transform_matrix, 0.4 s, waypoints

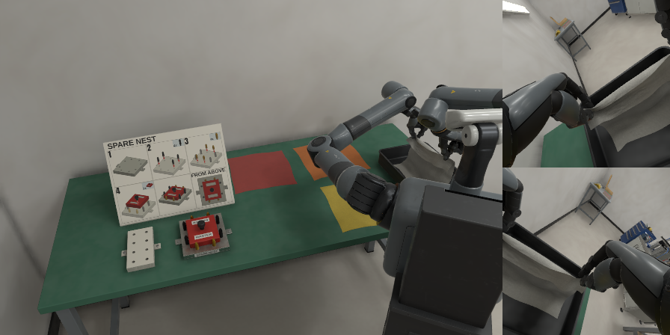R 494 16 993, 3 -4 -100, 60 -80 5, 0, tips 14 40 124, 24 52 125, 6 45 63, -14 43 56. L 646 130 967, 3 -4 -100, -61 79 -5, 0, tips 17 -38 123, 24 -53 124, 6 -45 64, -14 -43 57. Base. Camera -804 128 1778, 73 37 -58, 41 -91 -6
right matrix: 0.798 0.602 0.034 0.494 0.603 -0.797 -0.041 0.016 0.003 0.053 -0.999 0.993; gripper: 0.000; thumb: 0.014 0.040 0.124; index: 0.024 0.052 0.125; middle: 0.006 0.045 0.063; ring: -0.014 0.043 0.056
left matrix: -0.789 -0.614 0.027 0.646 -0.614 0.788 -0.043 0.130 0.005 -0.050 -0.999 0.967; gripper: 0.000; thumb: 0.017 -0.038 0.123; index: 0.024 -0.053 0.124; middle: 0.006 -0.045 0.064; ring: -0.014 -0.043 0.057
base: 0.000 0.000 0.000

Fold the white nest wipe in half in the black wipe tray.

right matrix: 0.797 0.602 0.048 0.504 0.603 -0.796 -0.054 0.002 0.006 0.072 -0.997 0.972; thumb: 0.018 0.053 0.120; index: 0.023 0.041 0.120; middle: 0.006 0.044 0.064; ring: -0.013 0.043 0.056
left matrix: -0.790 -0.612 0.040 0.658 -0.614 0.788 -0.056 0.116 0.003 -0.069 -0.998 0.948; thumb: 0.018 -0.046 0.120; index: 0.023 -0.046 0.121; ring: -0.013 -0.043 0.057
